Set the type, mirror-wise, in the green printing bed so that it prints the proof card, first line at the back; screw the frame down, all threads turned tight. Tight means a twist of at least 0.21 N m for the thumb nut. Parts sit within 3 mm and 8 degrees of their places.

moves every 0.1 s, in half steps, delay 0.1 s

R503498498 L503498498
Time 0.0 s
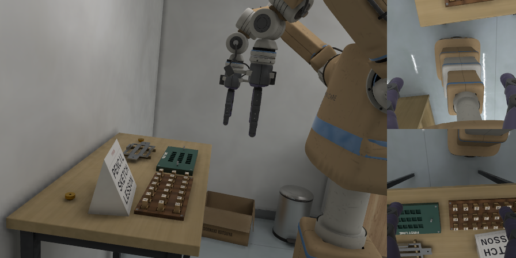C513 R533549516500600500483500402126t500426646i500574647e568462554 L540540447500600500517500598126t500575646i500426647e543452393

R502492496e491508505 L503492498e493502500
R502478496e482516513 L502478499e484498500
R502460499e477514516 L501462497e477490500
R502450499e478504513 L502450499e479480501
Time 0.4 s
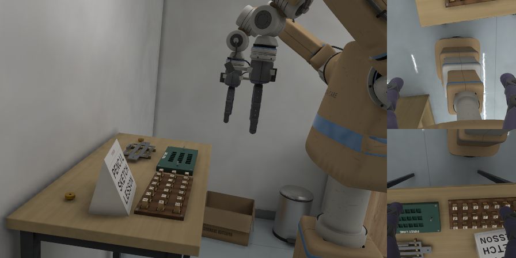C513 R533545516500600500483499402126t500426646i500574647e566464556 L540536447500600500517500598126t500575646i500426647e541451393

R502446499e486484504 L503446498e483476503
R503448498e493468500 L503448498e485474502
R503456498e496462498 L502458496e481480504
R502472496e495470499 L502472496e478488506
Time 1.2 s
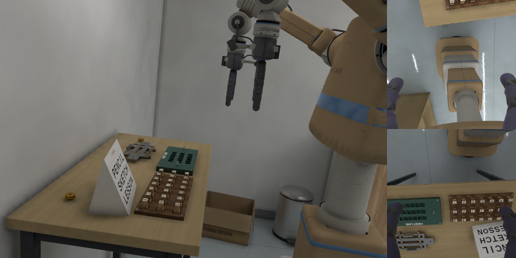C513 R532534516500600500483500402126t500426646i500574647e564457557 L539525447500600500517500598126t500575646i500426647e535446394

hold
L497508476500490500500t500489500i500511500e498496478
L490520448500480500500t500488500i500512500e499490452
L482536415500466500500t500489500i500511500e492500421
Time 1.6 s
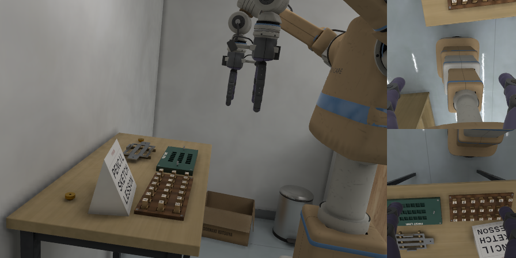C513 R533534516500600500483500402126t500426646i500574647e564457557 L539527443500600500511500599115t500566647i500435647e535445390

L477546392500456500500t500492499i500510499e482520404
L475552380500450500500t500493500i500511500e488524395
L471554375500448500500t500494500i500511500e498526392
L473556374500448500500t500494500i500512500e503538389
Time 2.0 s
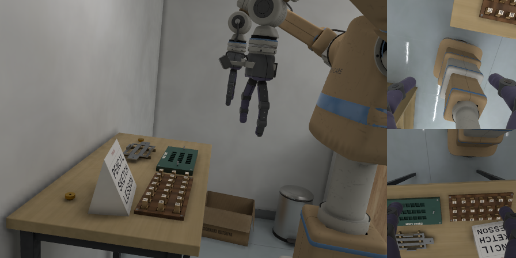C513 R532534516500600500483500402126t500426646i500574647e564457558 L533538419500600500477500597093t500557646i500447647e534449368

L472556377498448501500t500494500i500512500e505550392
L471556375498446501500t500493500i500512500e515556393
L470556373498446501500t500492500i500512500e526560396
L473558374498446501500t500492500i500512500e536562397
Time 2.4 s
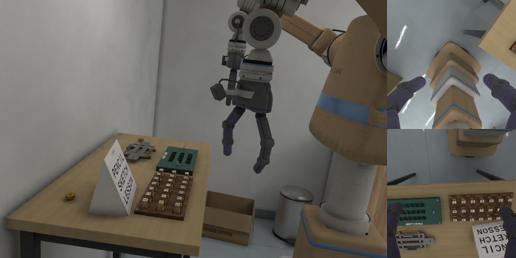C513 R532534516500600500483500402126t500426646i500574647e564457558 L526550394500600501443500582072t500549646i500460647e537460345

L471556375498448501500t500492500i500512500e543562409
L471556375498448501500t500492500i500512500e549560419
L469556374498446501500t500491500i500512500
L469554379497448502500t500488500i500512500
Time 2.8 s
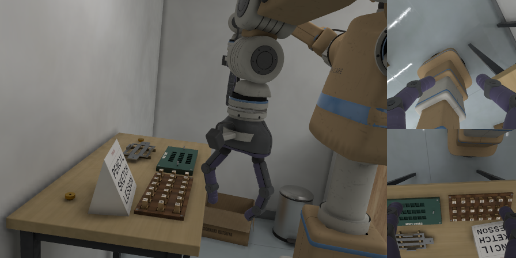C513 R532534515500600500483500402126t500426646i500574647e564457558 L520562368501600501417500555048t500539646i500474647e548473327

L469556374497448502500t500488500i500505500
L471552378497450502500t500488500i500505500
L472548388498452504500t500488500
L476536414498462504500t500496499i500508498
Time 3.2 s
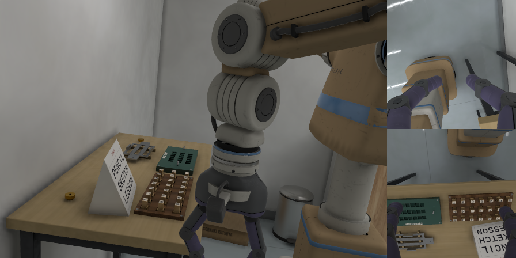C513 R532534515500600500483500402126t500426646i500574647e564457558 L515574344501600501403501522027t500524646i500481647e556482319

L483524440497474502500t500487495i500523491
L490508471498488501500t500495499i500506498
Lt500487496i500514494
Lt500503503i500487505
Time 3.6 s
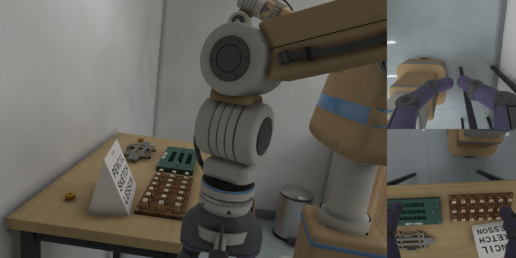C513 R532534515500600500483500402126t500426646i500574647e564457558 L512578335501600500401501510004t500515644i500494643e557484318

Li500488504
hold
hold
L502494503
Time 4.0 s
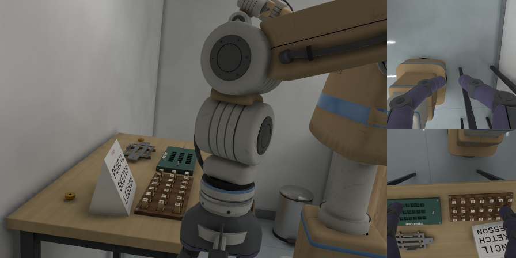C513 R532534515500600500483500402126t500426646i500574647e564457557 L512578335500600500401500510018t500518646i500483646e557484318

L503492505
hold
hold
hold
B500499500
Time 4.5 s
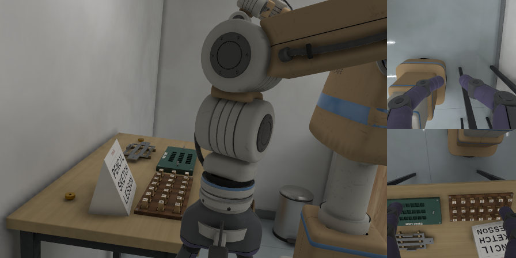C513 R532534515500600500483500402126t500426646i500574647e564457558 L512577336500600500401500511019t500518646i500482646e557484318

B502494500
B504487500
B506478500
B508471501
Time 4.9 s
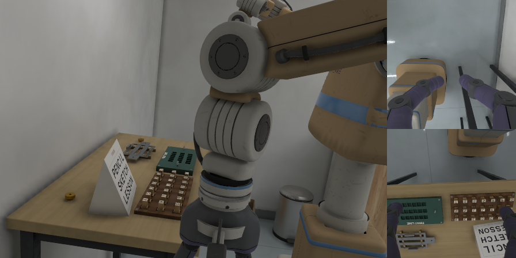C513 R532534520500600500483500402126t500426646i500574647e564457563 L512577340500600500401500510019t500518646i500482646e556483323

B511463501
B513455501
B514449500
B516443501
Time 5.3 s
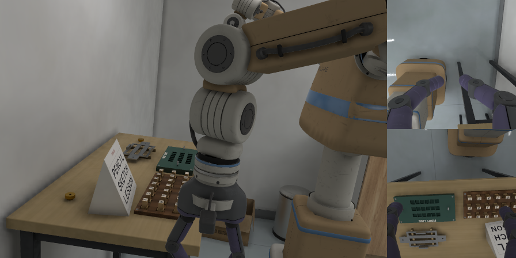C513 R530534538500600500483500401126t500426646i500574647e562457581 L510577358500600500401500510019t500518646i500482646e555483341

B518438501
B519434501
B520431500
B520430501
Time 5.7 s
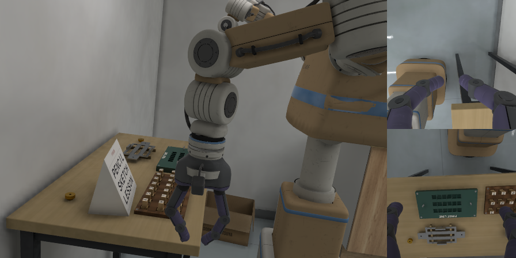C513 R527534565500600500483500401126t500426646i500574647e558457608 L507577386500600500401500510019t500518646i500482646e552483368

B521428501
B521427501
B521427501
B520430501
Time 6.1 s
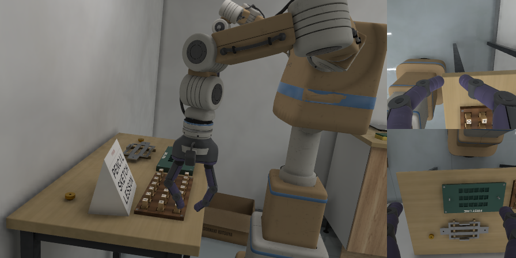C513 R523534596500600500483500401126t500426646i500574647e555457638 L504577416500600500400500510019t500518646i500482646e549484399

B519432501
B518436501
B517439501
B516445500
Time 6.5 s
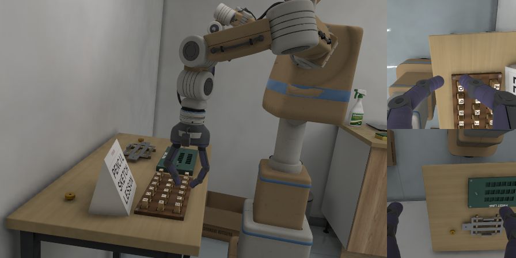C513 R520534623500600500484500401126t500426646i500574647e551457665 L502577443500600500400500510019t500518646i500482646e547484426

B514451500
B512458501
B510465501
B507473500
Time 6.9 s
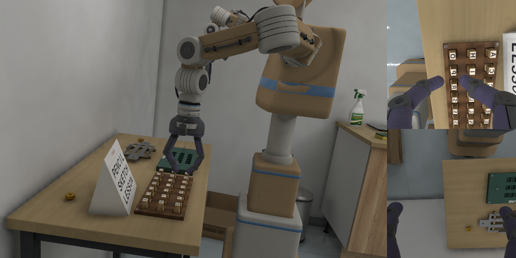C513 R518534642500600500484500401126t500426646i500574647e549457684 L500577462500600500400500509019t500518646i500482646e545484444

B505481500
B503489500
hold
hold
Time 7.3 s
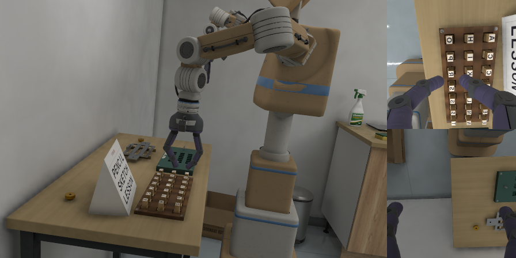C513 R517534647500600500484500401126t500426646i500574647e548457690 L499577468500600500400500509019t500518646i500482646e544484450

hold
hold
hold
hold
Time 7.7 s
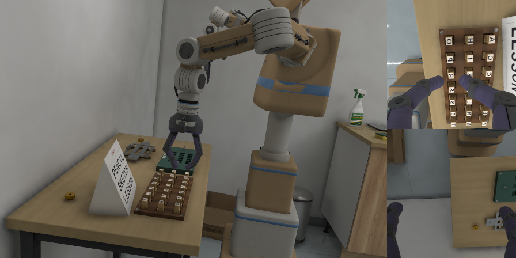C513 R517534647500600500484500401126t500426646i500574647e548457689 L499577467500600500400500509019t500518646i500482646e544484450

L504520500
L505546497e487522505
Re497500495 L505574497e484538508
L506586499e482544513
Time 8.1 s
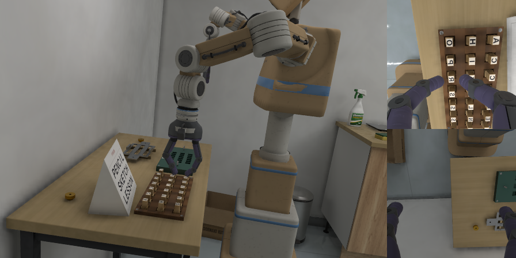C513 R517534647500600500484500401126t500426646i500574647e548457689 L499586466501600500400501509019t500518646i500482646e542488451

L504576500e482540513
L505556501
L504538502
L503526501
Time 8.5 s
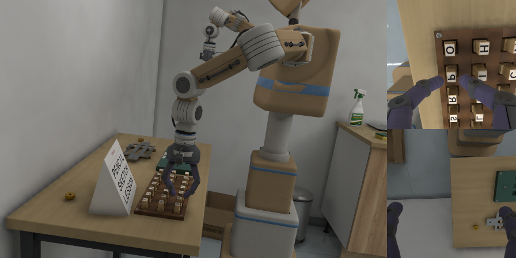C513 R517534647500600500484500401126t500426646i500574647e548457689 L500600466501600500400501509019t500518646i500482646e539494453

L501514502
hold
hold
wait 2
Lt500494500i500505500
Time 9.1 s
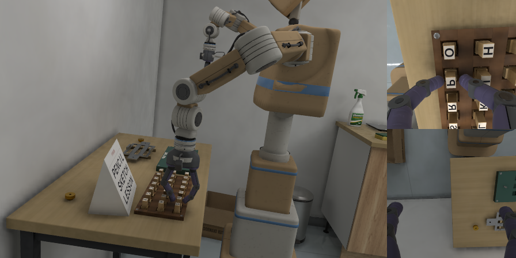C513 R517534647500600500484500401126t500426646i500574647e548457689 L500602466500600500400500509019t500518646i500482646e539495454

L503496501
Lt500494500
Lt500494500i500505500
L503496501t500498499i500503499
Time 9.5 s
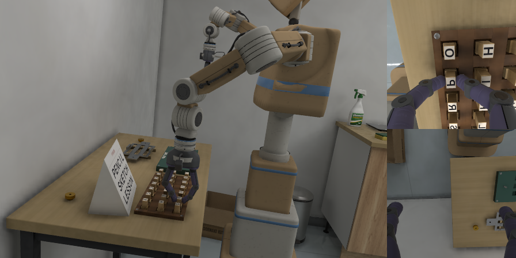C513 R517534647500600500484500401126t500426646i500574647e548457689 L500602466500600500400500509010t500513647i500486647e539495453

Lt500497498i500506498
hold
L503498501t500495498i500507497
Li500507498
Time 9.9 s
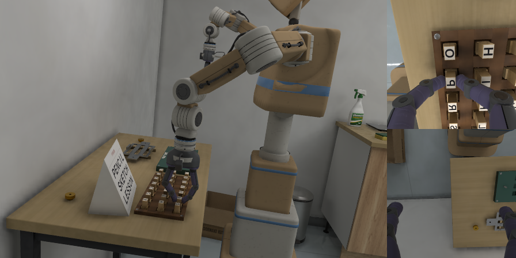C513 R517534647500600500484500401126t500426646i500574647e548457689 L500602466500600500400500509009t500513646i500487647e539495453

hold
L504492502
L504470502
L501446509
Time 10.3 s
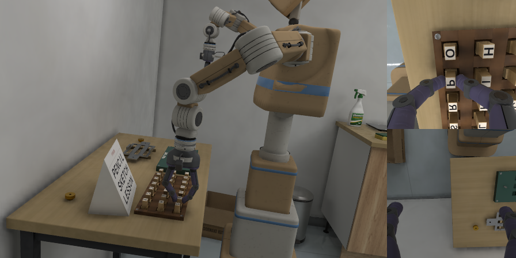C513 R517534647500600500484500401126t500426646i500574647e548457689 L500600466500600500400500509009t500512646i500487647e540494453

L497436546
L494440590
L490460627
L489484642
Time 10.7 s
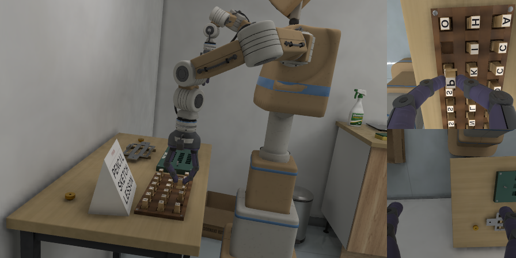C513 R517534647500600500484500401126t500426646i500574647e548457689 L498589481499600500400499509009t500512646i500487647e536491455

L491496648e417504576
L491498648e416502590
L492498645500498500500e421504601
L492496645
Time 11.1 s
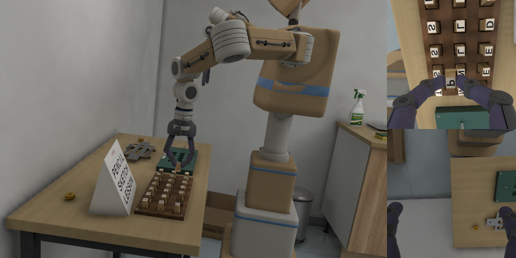C513 R517534647500600500484500401126t500426646i500574647e548457689 L496589512500600499400500509009t500512646i500487647e519492473

L491498648
L489496649
L490496646
L490496646
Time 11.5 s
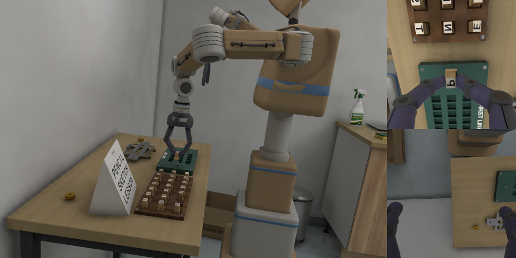C513 R517534647500600500484500401126t500426646i500574647e548457689 L493589542500600499400500508009t500512646i500487647e509494498

L492498645
L492498645
L491508636
L491520617
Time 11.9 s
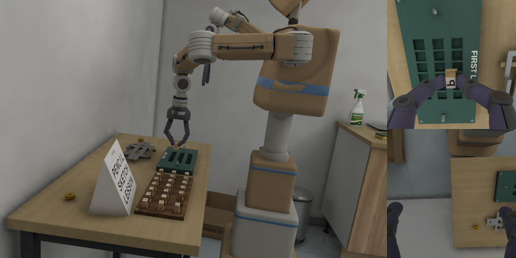C513 R517534647500600500484500401126t500426646i500574647e548457689 L491590572501600499400501508009t500512646i500487647e509497528

L497534572
L500538531
L500528504
hold
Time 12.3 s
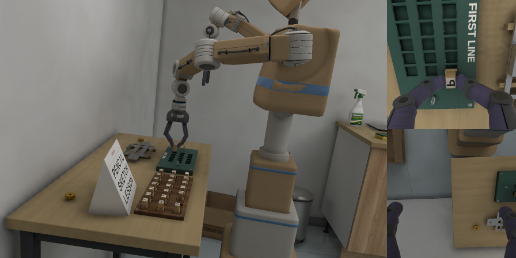C513 R517534647500600500484500401126t500426646i500574647e548457689 L490597582500600499400501508009t500512646i500487647e513502540

hold
hold
hold
L502498496
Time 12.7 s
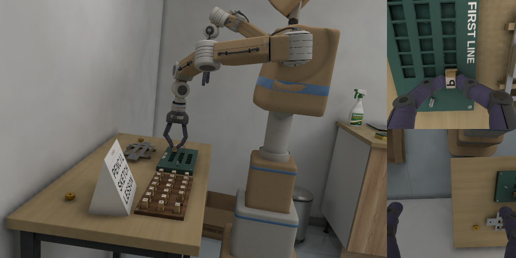C513 R517534647500600500484500401126t500426646i500574647e548457689 L490597582500600499400500509009t500512646i500487647e513502540

L503498493
L504500491
hold
hold
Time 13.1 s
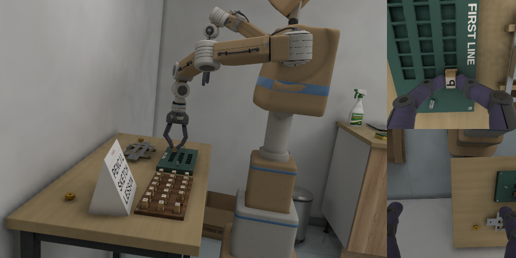C513 R517534647500600500484500401126t500426646i500574647e548457689 L490598581500600499400500509009t500512646i500487647e513503539

hold
L502498496501500495500
L501500497501500490500
L502500499
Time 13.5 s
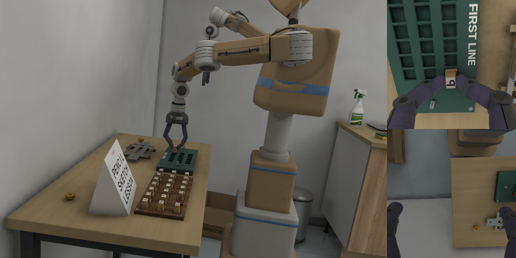C513 R517534647500600500484500401126t500426646i500574647e548457689 L490598581504600500400504509009t500512646i500487647e513503541

L503500501
L503508498
L502514496
L504510495
